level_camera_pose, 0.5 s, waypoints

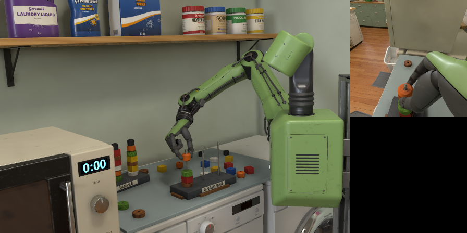R 17 358 1298, 29 85 -45, -84 0 -54, 12, tips 15 27 124, 15 64 125, 7 45 63, -10 44 55. Base. Camera 508, -1 17 99, 100 5 0
R504589574529585455416500446012t500500500i500500500m500500500r500500500 B500500500

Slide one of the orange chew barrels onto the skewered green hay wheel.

R504598575528585455416500446000t501515495i502484495
